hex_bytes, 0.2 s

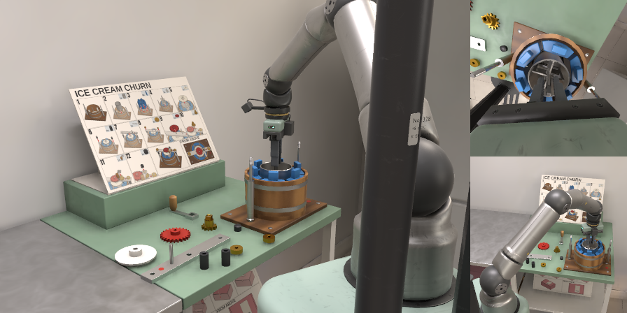R 111 357 1223, 0 100 0, 32 0 95, 18. Base. Camera 512, 0 27 96, 100 1 0

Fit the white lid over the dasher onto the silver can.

8018007B2800800800D5E800800800
